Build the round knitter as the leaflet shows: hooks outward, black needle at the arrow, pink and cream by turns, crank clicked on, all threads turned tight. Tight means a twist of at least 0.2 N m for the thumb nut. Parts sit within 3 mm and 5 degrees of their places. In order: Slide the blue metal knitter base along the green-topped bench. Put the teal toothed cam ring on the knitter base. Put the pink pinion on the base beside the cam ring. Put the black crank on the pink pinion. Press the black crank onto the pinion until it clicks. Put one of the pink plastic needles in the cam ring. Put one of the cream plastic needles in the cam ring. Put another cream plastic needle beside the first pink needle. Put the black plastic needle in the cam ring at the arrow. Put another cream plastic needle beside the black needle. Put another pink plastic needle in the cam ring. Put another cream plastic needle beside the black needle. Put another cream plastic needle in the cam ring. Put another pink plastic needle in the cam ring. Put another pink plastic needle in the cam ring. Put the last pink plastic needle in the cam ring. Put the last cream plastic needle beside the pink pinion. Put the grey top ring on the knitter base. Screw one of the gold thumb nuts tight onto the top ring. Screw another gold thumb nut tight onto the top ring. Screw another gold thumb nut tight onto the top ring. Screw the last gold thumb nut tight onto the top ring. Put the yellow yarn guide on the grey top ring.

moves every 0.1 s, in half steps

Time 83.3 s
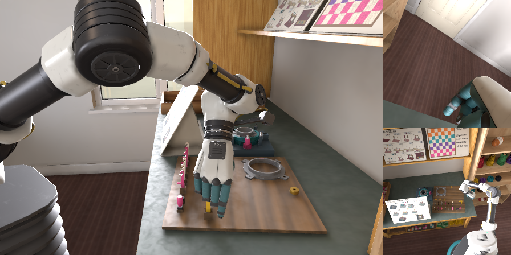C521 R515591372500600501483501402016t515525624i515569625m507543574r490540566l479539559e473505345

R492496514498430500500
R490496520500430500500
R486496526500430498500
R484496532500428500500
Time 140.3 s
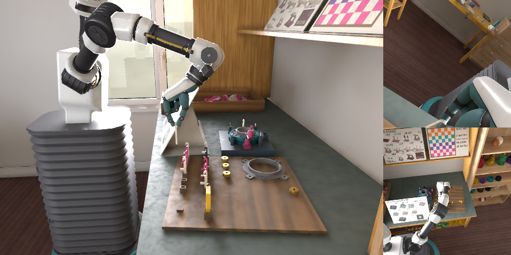C521 R488571451498600499400498502000t516540624i517555625m507545563r490542556l478541551e441501458

R527496543501570499500
R533496543501570499500
R540496542501568499500
R544498541500570500500
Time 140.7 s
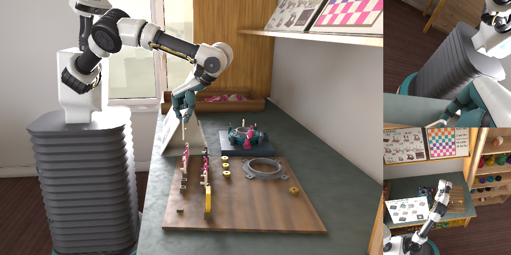C521 R495571459498600500412498547000t516540624i517555625m507545563r490542556l478541551e445505459

R551498537501570499500
R556498533501570499500
R560496529501570499500
R564496527501570499500
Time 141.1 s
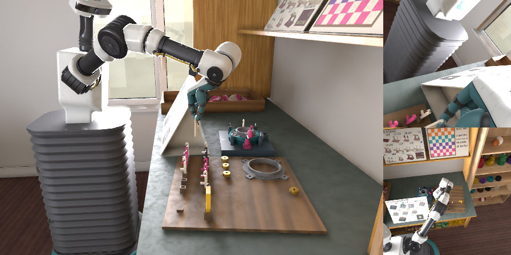C521 R506571466497600502443497582000t516540624i517555625m507545563r490542556l478541551e449509460

R567496522501570499500
R572498518500570497500
R573498511500570497500
R572496506500566497500
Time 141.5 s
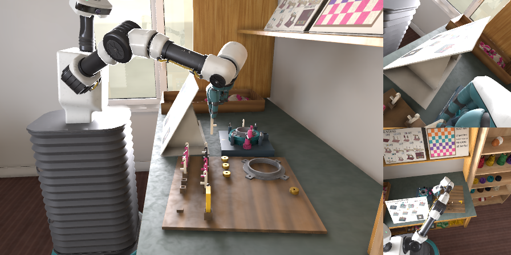C521 R520571469498600503486497599000t516540624i517555625m507545563r490542556l478541551e452512461

R547496503500544497500
hold
hold
hold
